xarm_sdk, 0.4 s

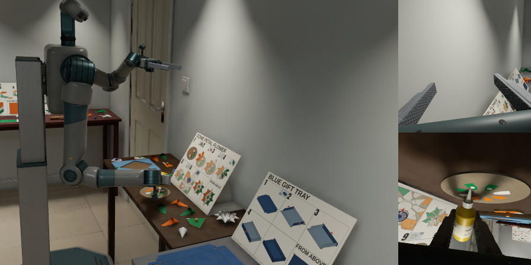R 465 -170 49, 45 78 -42, -87 50 0, 37. L 585 59 593, 66 -75 -7, -75 -66 3, 128. Camera -122 -1799 758, 42 87 -25, 91 -41 7
right.set_servo_cartesian([464.6, -170.0, 49.0, -179.5, 65.0, -119.5])
right.set_gripper_position(244)
left.set_servo_cartesian([585.4, 59.1, 593.2, 159.2, -85.6, -27.8])
left.set_gripper_position(850)

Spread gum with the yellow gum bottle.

right.set_servo_cartesian([487.9, -156.1, 48.2, -179.4, 65.0, -119.4])
right.set_gripper_position(185)
left.set_servo_cartesian([585.4, 59.1, 593.1, 159.9, -85.6, -28.5])
